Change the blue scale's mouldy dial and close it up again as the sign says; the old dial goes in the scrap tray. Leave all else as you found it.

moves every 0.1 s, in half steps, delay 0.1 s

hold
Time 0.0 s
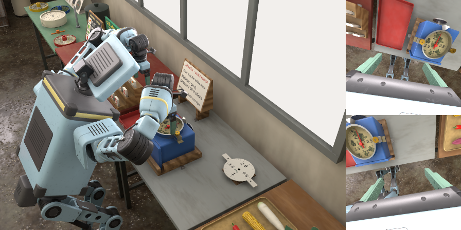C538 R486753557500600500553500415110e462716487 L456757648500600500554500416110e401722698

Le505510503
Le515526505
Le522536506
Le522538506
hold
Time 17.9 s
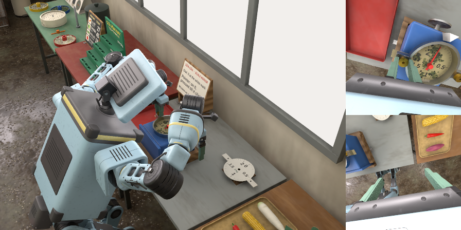C538 R513752520500600500550500413110e486716450 L476798636500600500567500426025e419751686

L500500500500378500500
L500500500500378500500
L500500500500378500500e496484498
L499500502500378500500
L499500502500378500500
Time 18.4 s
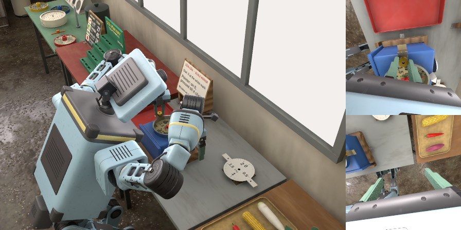C538 R513753520500600500550500413110e486716450 L476798636500600500596500528025e418747686

L499500502500380500500e497484497
L499500502500378500500
L497500501501378498500
L497500501501378498500e495480496
L497500501500380500500
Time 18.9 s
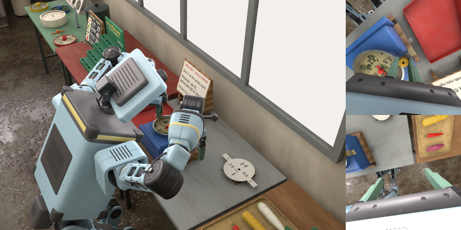C538 R513753520500600500550500413110e486716450 L476798636500600500517500598025e418743685

L498500499500380500500
L498500499498378499500e496478494
L498500499498378499500
L498500499498378499500
L498500499500380500500e496480494
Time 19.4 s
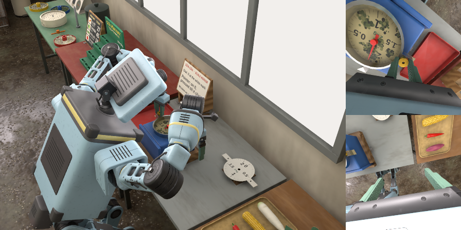C538 R513753520500600500550500413110e486716450 L476798636500600500413500549025e416737684

L498500499500380500500
L498500499498378499500
L498500499498386499500e495478491
L498500499500428500500
L498500499500474500500
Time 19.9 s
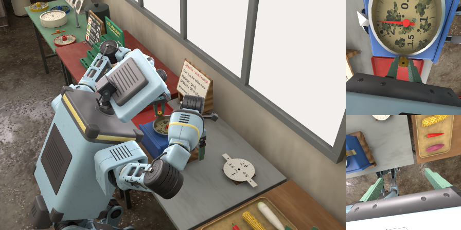C538 R513753520500600500550500413110e486716450 L476798636500600500409500458025e415732682

hold
hold
L500500500500550500512
L500500500500600500500
L500500500500622500500e506522507
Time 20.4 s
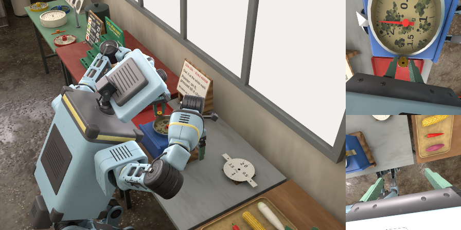C538 R513753520500600500550500413110e486716450 L476798636500600500403500476036e415732682

L500500500502622501500
L500500500502622501500
L500500500500622500500e505518504
L500500500500622500500
L500500500500620500500
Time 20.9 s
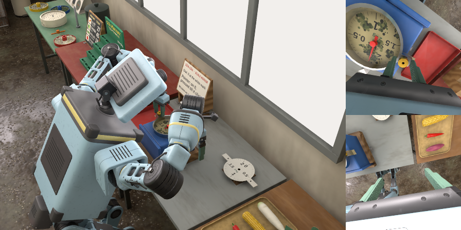C538 R513753520500600500550500413110e486716450 L476798636500600500437500577037e416738684

L500500500500620500500
L500500500500620500500e503516503
L500500500500622500500
L500500500502622501500
L502500501500622500500e503516503
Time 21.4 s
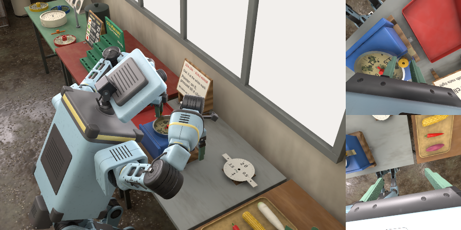C538 R513753520500600500550500413110e486716450 L476798636500600500542500591037e417743685

L500500500500620500500
L500500500500620500500e501512503
L500502500500622500500
L500500500500622500500
L500500500502620501500e504512502
